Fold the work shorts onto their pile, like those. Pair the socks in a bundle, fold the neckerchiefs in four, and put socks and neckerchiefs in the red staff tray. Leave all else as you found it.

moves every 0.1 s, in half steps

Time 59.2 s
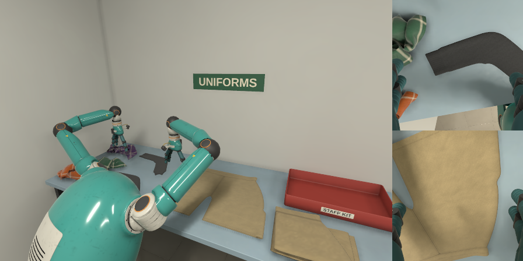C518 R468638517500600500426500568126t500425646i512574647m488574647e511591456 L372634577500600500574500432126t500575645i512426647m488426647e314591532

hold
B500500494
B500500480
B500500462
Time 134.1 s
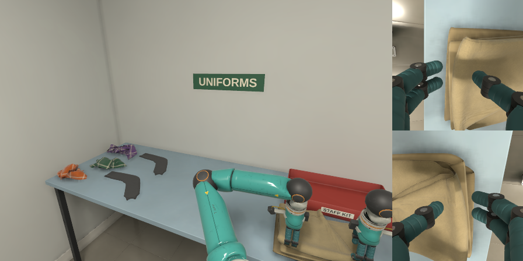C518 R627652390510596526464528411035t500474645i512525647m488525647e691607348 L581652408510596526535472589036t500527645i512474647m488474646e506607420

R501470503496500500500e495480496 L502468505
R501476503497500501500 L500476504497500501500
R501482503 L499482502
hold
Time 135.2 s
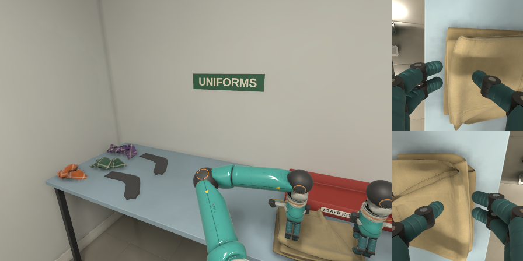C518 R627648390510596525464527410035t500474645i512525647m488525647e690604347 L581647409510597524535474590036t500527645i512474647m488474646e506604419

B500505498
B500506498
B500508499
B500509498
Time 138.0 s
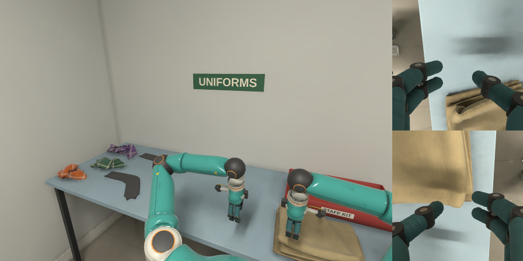C518 R581648408512596524455527415035t500474645i512525647m488525647e639604359 L536648431512597523544474586036t500527645i512474647m488474646e463604449

B500534492
B500535492
B500536492
B500537491
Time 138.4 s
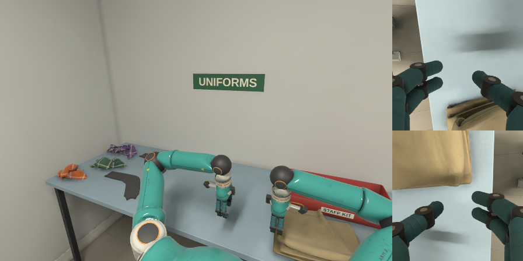C518 R571648413513596523454527415035t500474645i512525647m488525647e626604363 L527648437512597523546474585036t500527645i512474647m488474646e453604458

B500537491
B500538491
B500538491
B499539491
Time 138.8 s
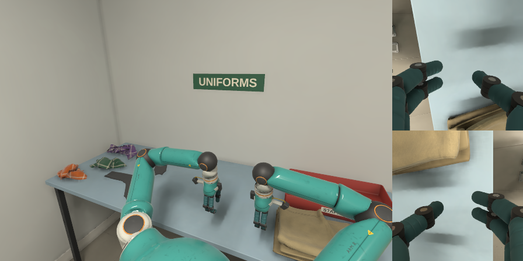C518 R557648420513596523451527417035t500474645i512525647m488525647e613604368 L514647445513597522549474583036t500527645i512474647m488474646e442604467

B499539491
B500539491
B500540490
B500540490
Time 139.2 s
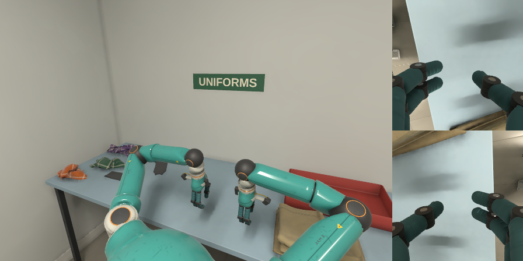C518 R546647425514596523449527418035t500474645i512525647m488525647e599604373 L504647452514597522551474582036t500527645i512474647m488474646e431604477

B500541490
B500541491
B500541491
B500541490
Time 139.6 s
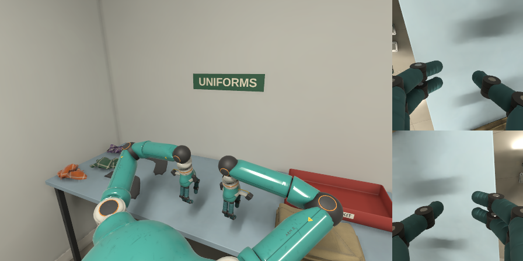C518 R534648433515596522447527420035t500474645i512525647m488525647e584604379 L492647460514597521553474581036t500527645i512474647m488474646e419604488

B499541490
B499541490
B500542490
B500542490
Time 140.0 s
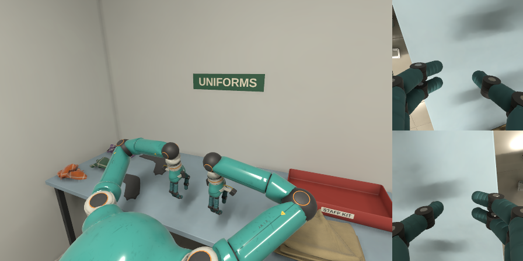C518 R519647441515596522444527422035t500474645i512525647m488525647e570604385 L479647470515597521556474579036t500527645i512474647m488474646e408604499

B500542490
B500541490
B500541490
B500541491
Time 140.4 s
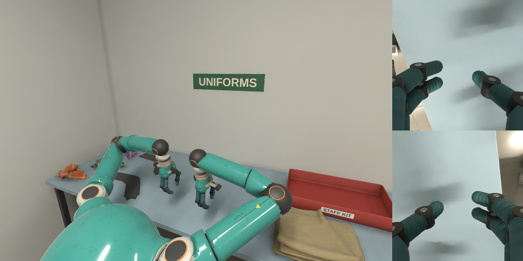C518 R507647450516596521442527423035t500474645i512525647m488525647e556604392 L467647480516597521558474577036t500527645i512474647m488474646e398604510

B499541491
B499541490
B500541490
B500541490
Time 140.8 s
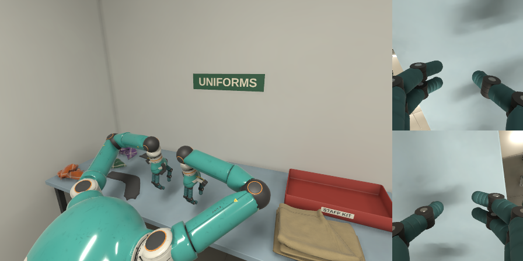C518 R495647458517596521439527425035t500474645i512525647m488525647e542604399 L456647489516597520560474575036t500527645i512474647m488474646e387604522

B500540491
B500540491
B500540491
B500539490
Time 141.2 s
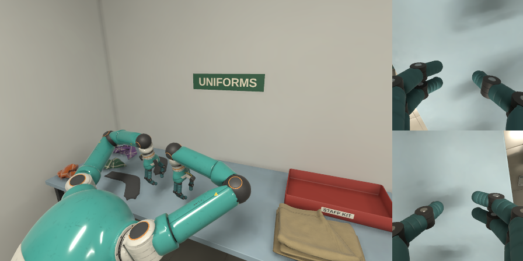C518 R483648467517596520437527427035t500474645i512525647m488525647e529604406 L445647499517597520563474574036t500527645i512474647m488474646e378604533

B500538490
R500500500499500502500 B499538491
R500500500 B499538492
B500537492
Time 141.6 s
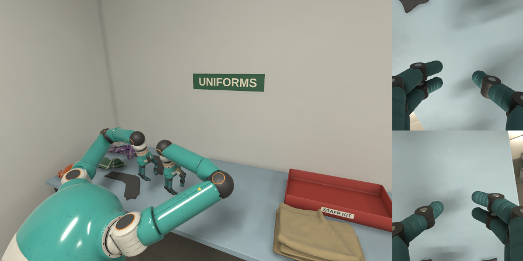C518 R472648475517597519435526428035t500474645i512525647m488525647e516604413 L435647509517597519565474572036t500527645i512474647m488474646e369604545

B500536491
B500536491
B500535491
B500534492
